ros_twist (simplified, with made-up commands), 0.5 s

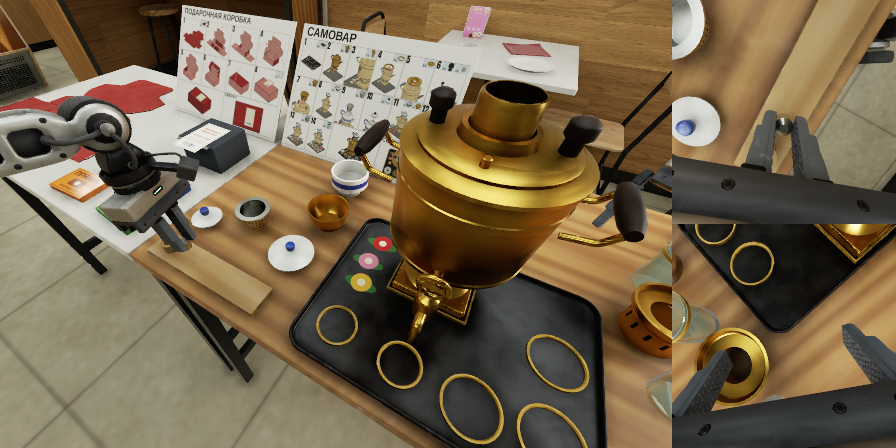R 379 -433 125, -24 44 -87, 87 49 1, 110. L 451 263 60, -5 -16 -99, -97 26 0, 17. Base. Head 0 46. Camera 120 0 440, 69 0 -72, 0 -100 0

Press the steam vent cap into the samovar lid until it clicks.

right_twist: {linear: {x: 0.000, y: 0.000, z: -0.020}, angular: {x: 0.00, y: 0.00, z: 0.00}}
right_gripper: {position: 0.110}
left_twist: {linear: {x: -0.036, y: -0.176, z: 0.196}, angular: {x: -0.01, y: 0.00, z: 0.29}}
left_gripper: {position: 0.000}
cmd_vel: {linear: {x: 0.000, y: 0.000}, angular: {z: 0.000}}
head: {pan: 0.00, tilt: 0.00}
